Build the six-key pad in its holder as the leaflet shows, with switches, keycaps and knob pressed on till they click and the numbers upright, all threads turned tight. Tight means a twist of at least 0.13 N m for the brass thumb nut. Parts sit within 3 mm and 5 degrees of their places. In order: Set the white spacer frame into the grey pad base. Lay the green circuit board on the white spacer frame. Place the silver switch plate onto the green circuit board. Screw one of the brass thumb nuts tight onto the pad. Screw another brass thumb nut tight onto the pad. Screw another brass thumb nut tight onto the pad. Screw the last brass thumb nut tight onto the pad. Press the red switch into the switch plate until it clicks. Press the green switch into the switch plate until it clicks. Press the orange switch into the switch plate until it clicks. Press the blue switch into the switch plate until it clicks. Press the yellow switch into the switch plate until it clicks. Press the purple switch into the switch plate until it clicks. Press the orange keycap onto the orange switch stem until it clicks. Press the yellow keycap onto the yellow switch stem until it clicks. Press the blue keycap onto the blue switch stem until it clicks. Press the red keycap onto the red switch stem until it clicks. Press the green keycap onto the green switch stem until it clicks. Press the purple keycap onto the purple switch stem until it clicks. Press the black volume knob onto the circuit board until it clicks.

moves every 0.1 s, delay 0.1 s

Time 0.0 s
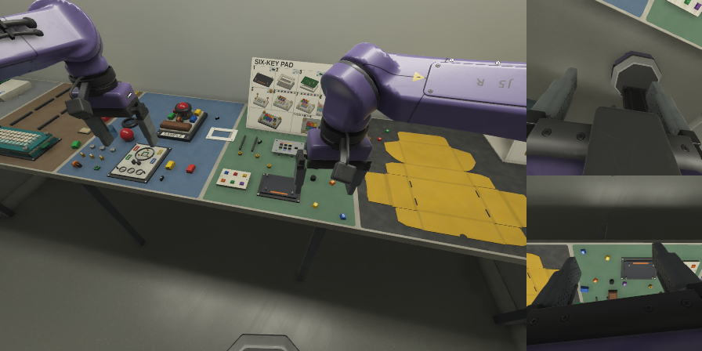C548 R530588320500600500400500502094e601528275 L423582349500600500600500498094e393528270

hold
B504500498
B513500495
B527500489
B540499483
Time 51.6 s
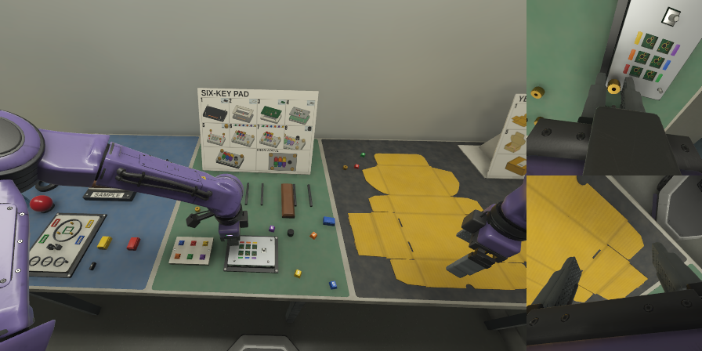C548 R611623300500600500434500424094e630595223 L478652323500600500529500404023e418543300

L499500500500420500500
L500500500500420500500e528477493
L500500500500420500500
L500500501500420500500e533477490
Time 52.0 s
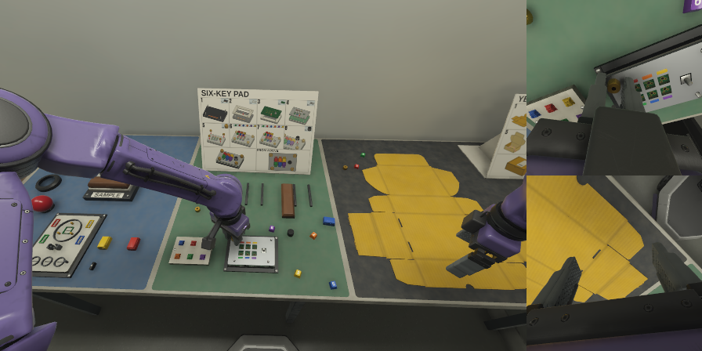C548 R611623300500600500434500424094e630595223 L478652323500600500587500451023e424537298

L499499501500420500500
L499499500501420500500e536481488
L499500500501420500500
L500500500500420500500
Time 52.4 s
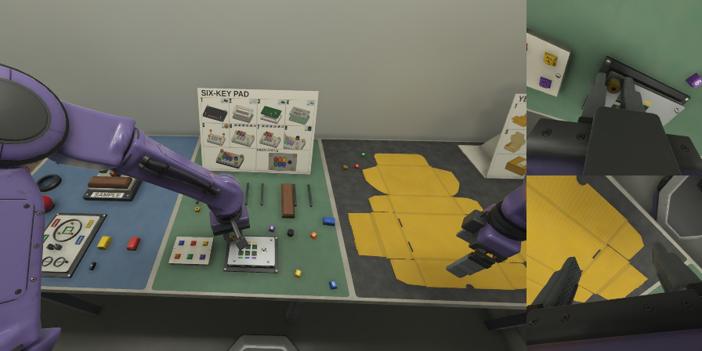C548 R611623300500600500434500424094e630595223 L478652323500600500589500546023e438529294

L500500501500420500500
L500499501500420500500e535490486
L500500500500424500500
L500500500501445500500
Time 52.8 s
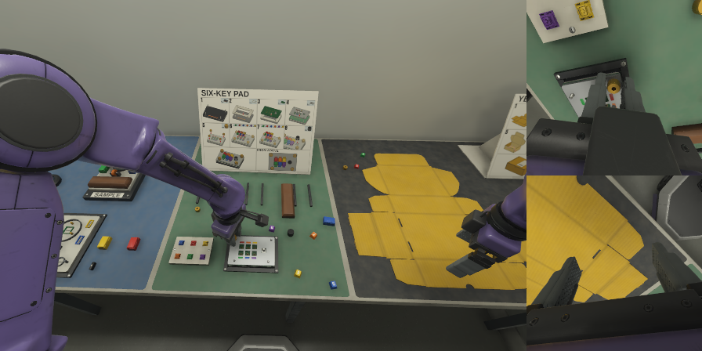C548 R611623300500600500434500424094e630595223 L478652323500600500532500595023e447526291

L500500500501468500500
hold
L499500500500496500500
hold
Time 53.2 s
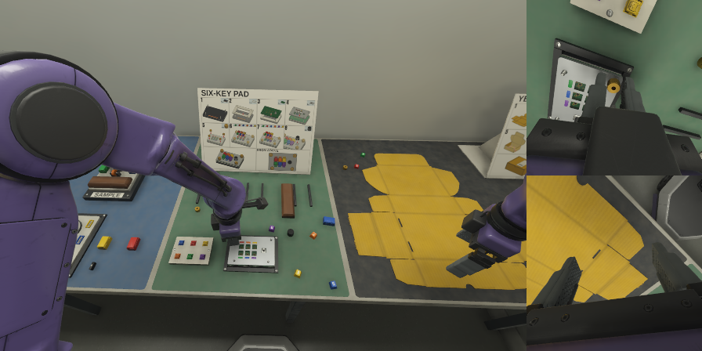C548 R611623300500600500434500424094e630595223 L478652323500600500484500599023e453524288

hold
L500500500500523500488
L500500500500547500500e478504509
L500500500500566500500
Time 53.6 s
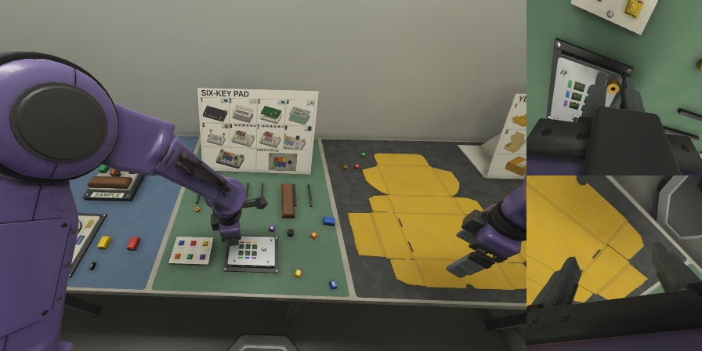C548 R611623300500600500434500424094e630595223 L478652323500600500493500600015e451525289

L500500500499573500500
L500500500500575500500e464511514
L500500500500576500494
L500500500500576500500
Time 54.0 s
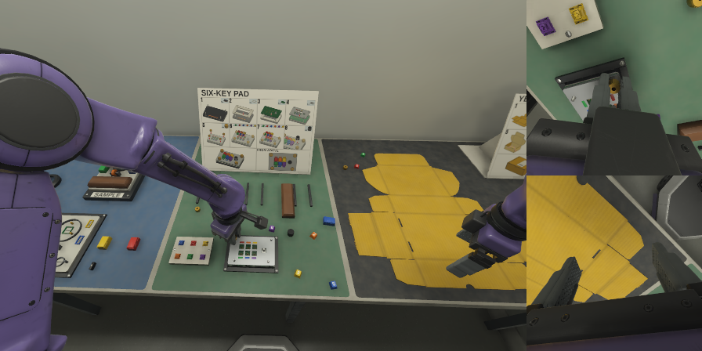C548 R611623300500600500434500424094e630595222 L478652323500600500558500582015e444526292

L500500500499576500500e462519513
L500500500500576500500
L500500500500576500500e462524511
L500500500500575500500
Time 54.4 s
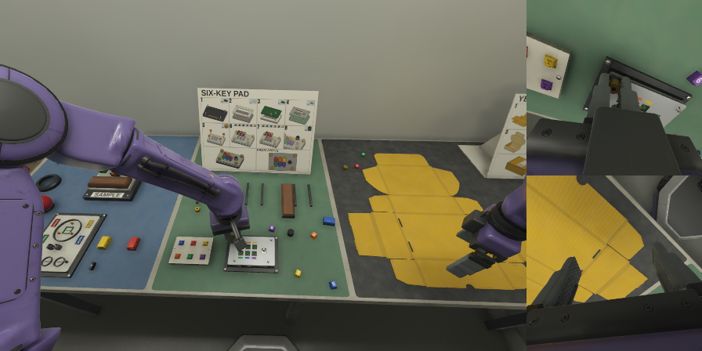C548 R611623300500600500434500424094e630595223 L478652323500600500599500512015e432532296

L500500500499575500500e466526509
L500500500499576500500
L500500500500576500500e472526507
L500500500500576500500
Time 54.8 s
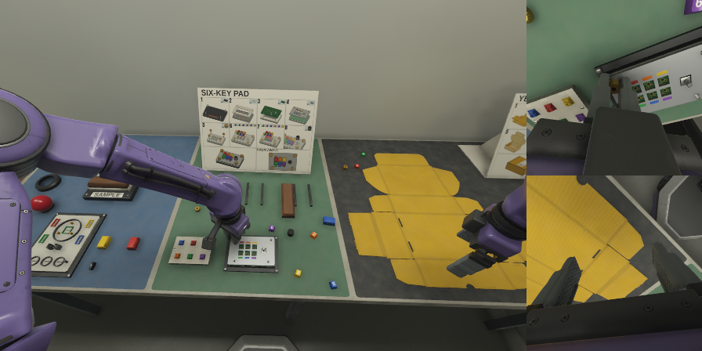C548 R611623300500600500434500424094e630594223 L478652323500600500569500427015e420541299

L500500500500576500500e476525504
L500500500500576500500
L500500500500576500500
L500500500500576500500e483523502
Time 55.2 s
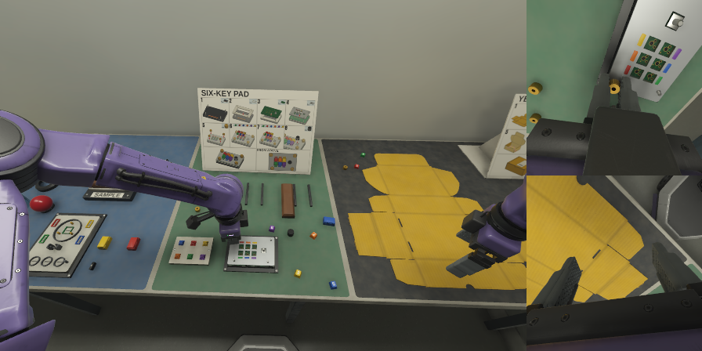C548 R611623300500600500434500424094e630595223 L478652323500600500492500400015e413548300

L500500500500576500500
L500500500500576500500e485523501
L500500500500576500500
L500500500500576500500e488521500
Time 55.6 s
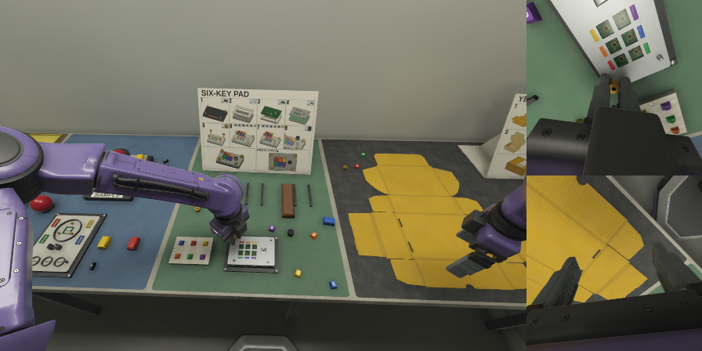C548 R611623300500600500434500424094e630595223 L478652323500600500428500430015e409554301

L500500500500576500500
L500500500500577500500e489520499
L500500500500573500500
L500500500500553500500
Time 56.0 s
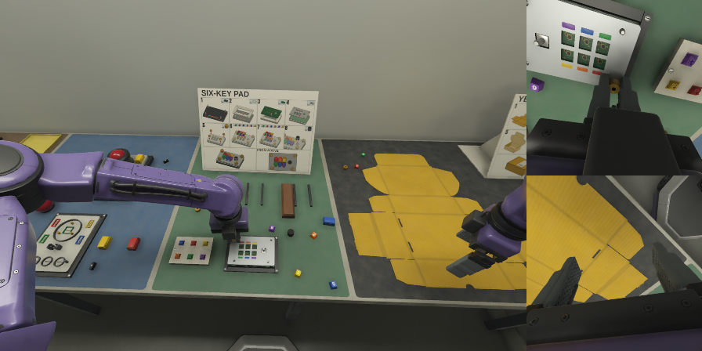C548 R611623300500600500434500424094e630595223 L478652323500600500401500517015e405561301

L500500500500527500510
L500500500500489500508e500499500
L500500500500456500500
L500500500500434500500e508486501
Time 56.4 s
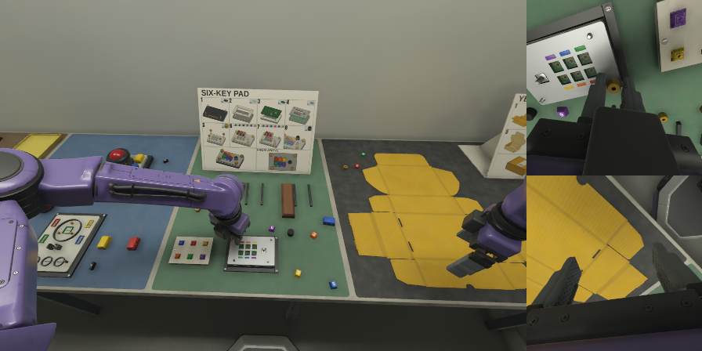C548 R611623300500600500434500424094e630594223 L478652323500600500408500540023e405562301

L500500500500424500500
L500500500500421500500e511482501
L500500500500420500500
L500500500500420500500e512480500
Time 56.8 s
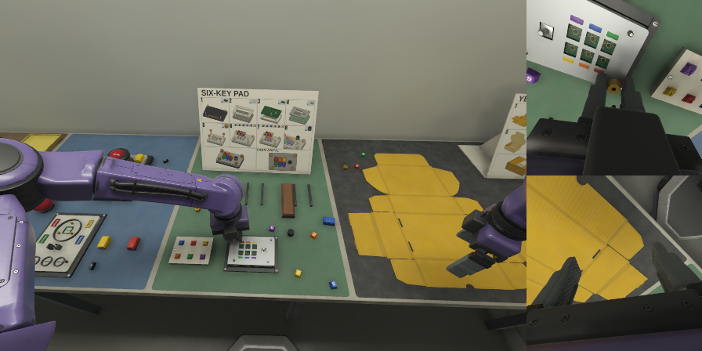C548 R611623300500600500434500424094e630594223 L478652323500600500408500462023e408556301

L500500500500420500500
L500499500500420500500e515479499
L500499500500420500500
L500499500500420500500e517478497
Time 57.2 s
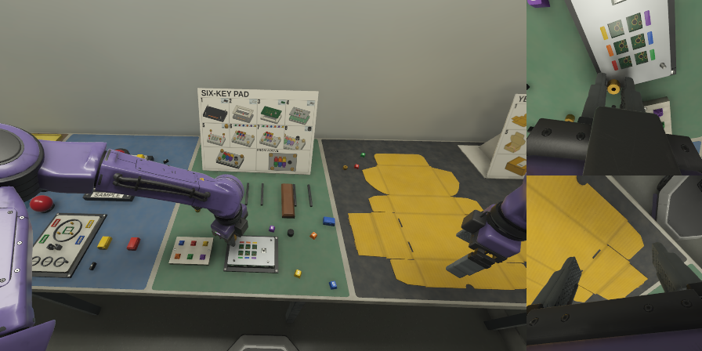C548 R611623300500600500434500424094e630595223 L478652323500600500470500405023e413549301

L499500500500420500500
L500500500500419500500
L500500500500419500500e524475495
L500500500500420500500
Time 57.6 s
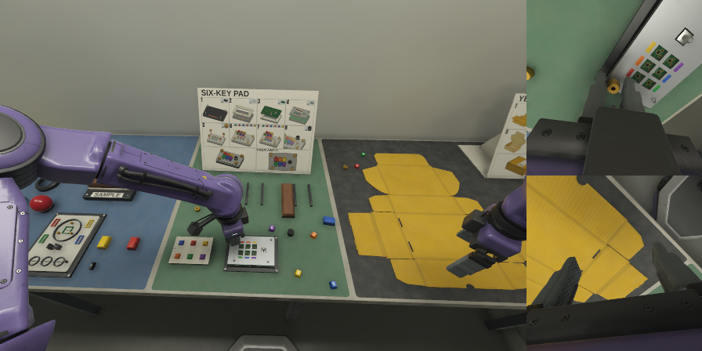C548 R611623300500600500434500424094e630594223 L478652323500600500554500416023e420541299

L500500500500420500500
L499500500500420500500e531476491
L499499500500420500500
L500499500501420500500e533479489
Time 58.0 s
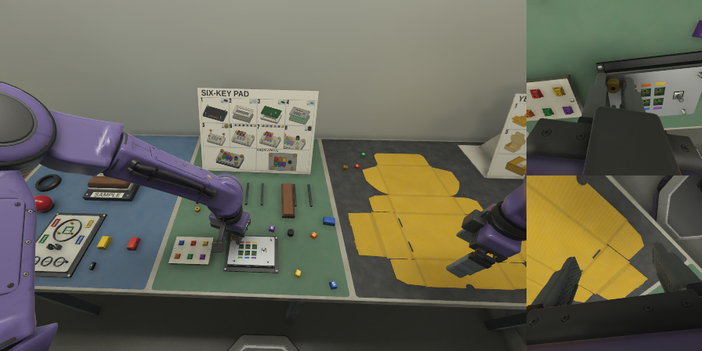C548 R611623300500600500434500424094e630594223 L478652323500600500599500488023e430533297

L500499500501420500500
L500500500501420500500
L499500501500420500500
L499500501500420500500e535488487
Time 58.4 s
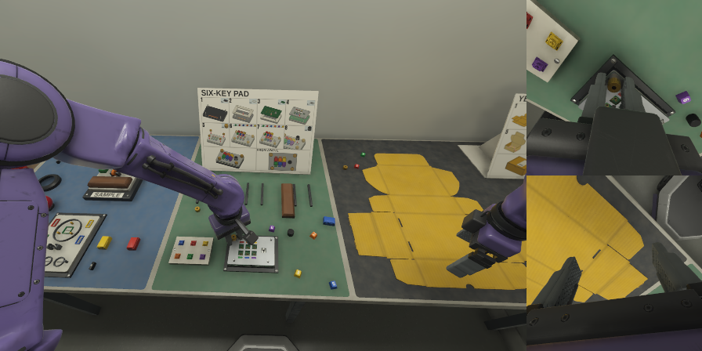C548 R611623300500600500434500424094e630594223 L478652323500600500573500568023e442527293

L500499501500420500500
L500500500501420500500
L500500500501424500500e530494487
L500500500501445500500
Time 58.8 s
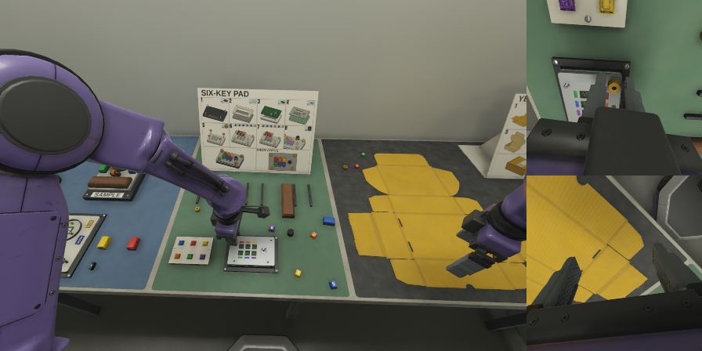C548 R611623300500600500434500424094e630594223 L478652323500600500494500600023e453525288

L500500500500468500500
hold
L499500501
hold
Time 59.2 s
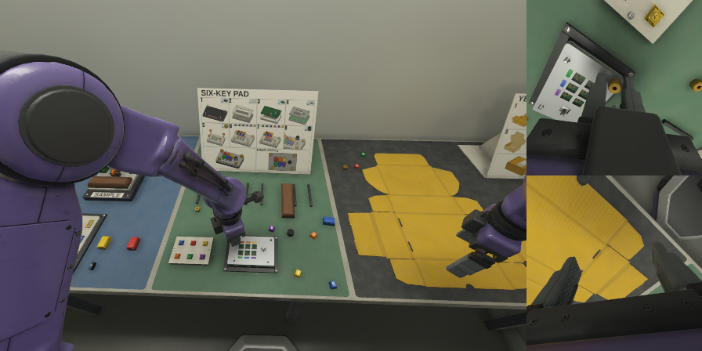C548 R611623300500600500434500424094e630594223 L478652323500600500458500591023e455524287

hold
L500500499500525500488
L500500499500549500500
L500500500500569500500
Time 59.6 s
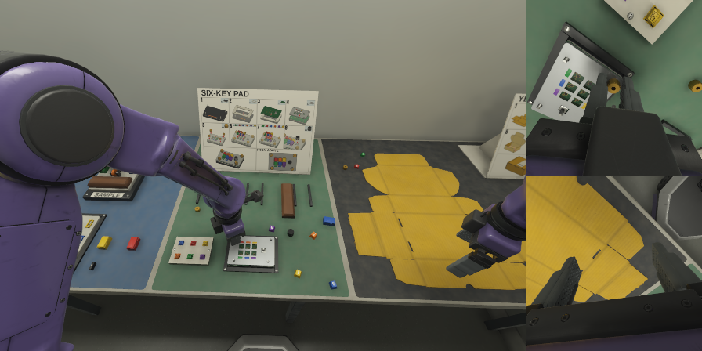C548 R611623300500600500434500424094e630595223 L478652323500600500461500592016e455524288

L500500500500576500500e466507514
L500500500500578500494
L500500500499578500500
L500500500499579500500
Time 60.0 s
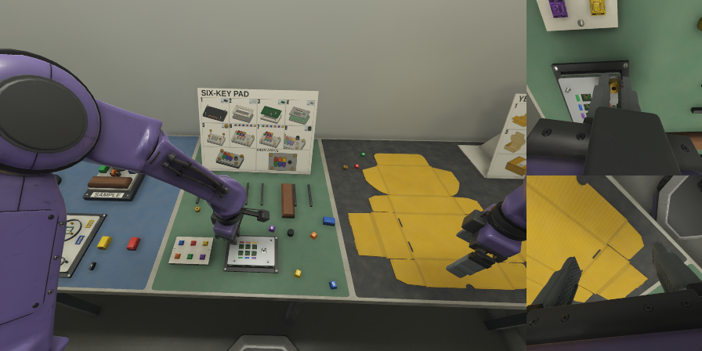C548 R611623300500600500434500424094e630595223 L478652323499600501546500589015e443527292

L500500500499579500500e459518514
L500500500499579500500
L500500500499579500500
L500500500499579500500e461525511
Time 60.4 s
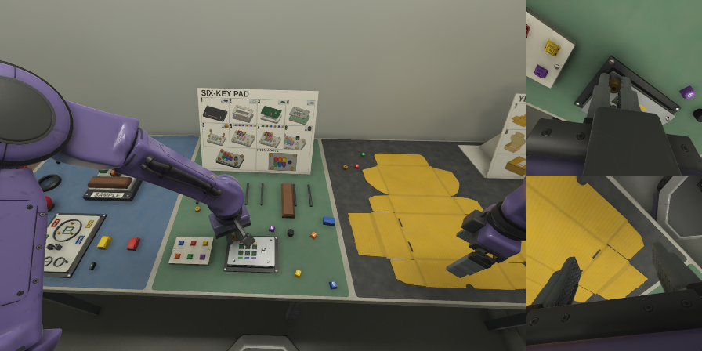C548 R611623300500600500434500424094e630595223 L478652323499600500595501532015e434531295

L500500500499579500500
L500500500500579500500
L500500500500579500500e469526507
L500500500500579500500
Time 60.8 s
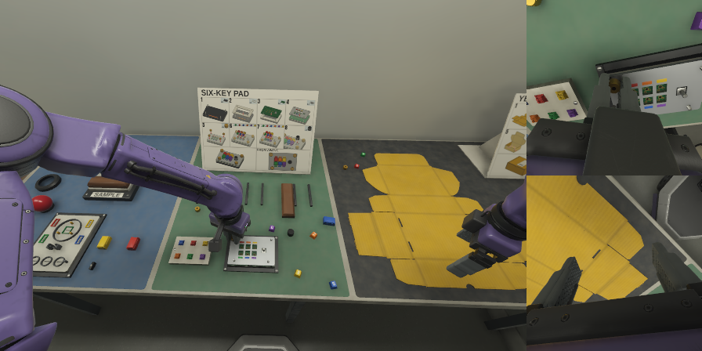C548 R611623300500600500434500424094e630594223 L478652323499600500580501440015e421540299

L500500500499579500500
L500500500499579500500e477526504
L500500500500579500500
L500500500500579500500e480525502
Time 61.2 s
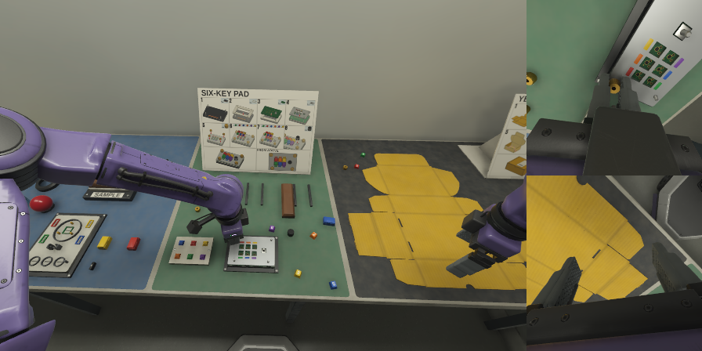C548 R611623300500600500434500424094e630595223 L478652323499600500506500400015e413548301

L500500500500580500500
L500500500500580500500e485524501
L500500500500580500500
L500500500499579500500e487522500
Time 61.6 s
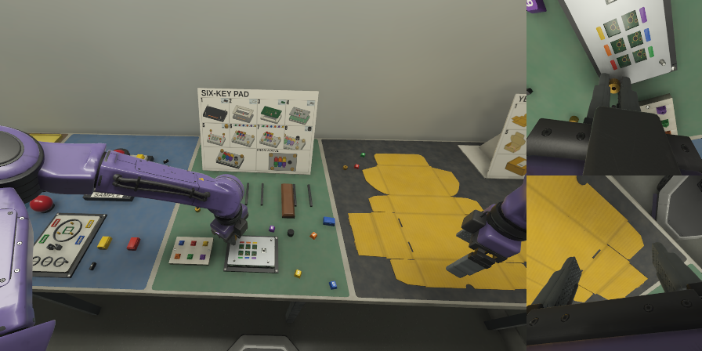C548 R611623300500600500434500424094e630595223 L478652323500600500428500431015e408555301

L500500500499579500500
L500500500499579500500e488520499
L500500500500576500500
L500500500500556500500
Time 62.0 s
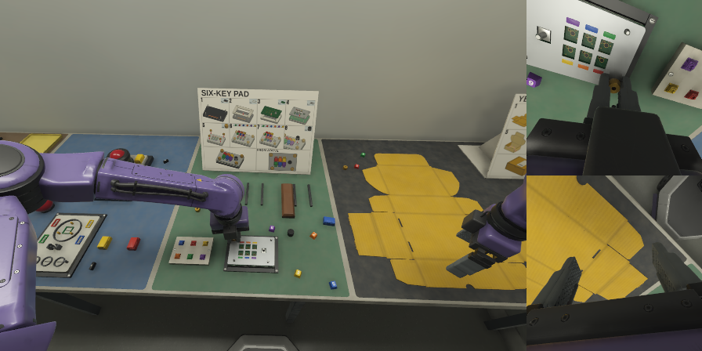C548 R611623300500600500434500424094e630595223 L478652323500600500400500510015e405561301

L500500500500528500510
L500500500500489500508e501497500
L500500500500456500500
L500500499500434500500e505486500
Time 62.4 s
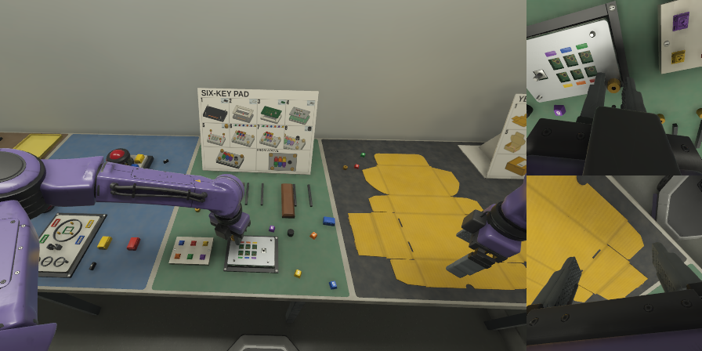C548 R611623300500600500434500424094e630595223 L478652323500600500406500535023e405562301

L500500500500424500500
L500500499500421500500e509483500
L500500500500420500500
L500499500500420500500e511479499
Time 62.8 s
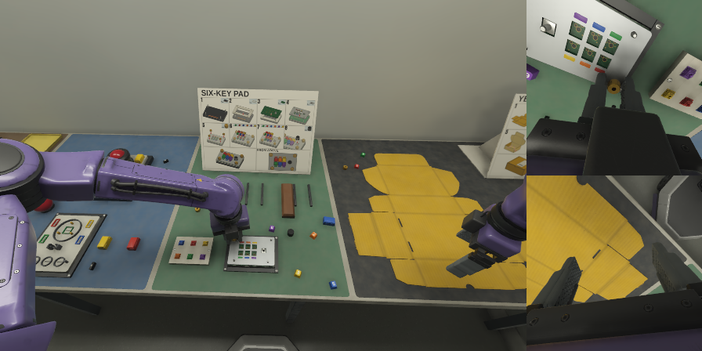C548 R611623300500600500434500424094e630595223 L478652323500600500410500457023e408556301

L500499500500420500500
L500500500500420500500e514479499
L500500500500420500500
L500500500500420500500e517478498
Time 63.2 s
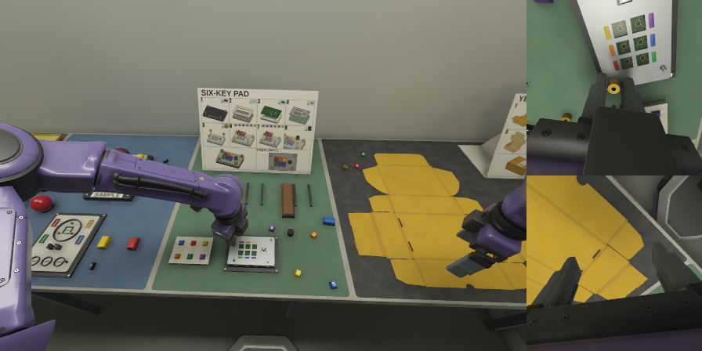C548 R611623300500600500434500424094e630594223 L478652323500600500475500403023e413549301

L499499500500420500500
L499500500500420500500e521477496
L500500500500420500500
L500500500500420500500e527476494
